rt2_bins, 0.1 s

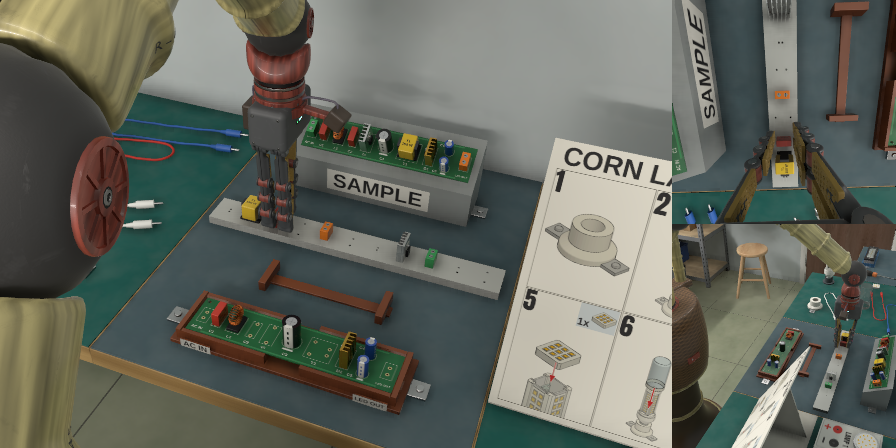R 688 307 902, 0 0 -100, -97 -23 0, 29. Camera 54 -182 1520, 66 41 -63, 55 -84 2

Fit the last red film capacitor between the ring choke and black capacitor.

0 128 128 128 128 128 128 218
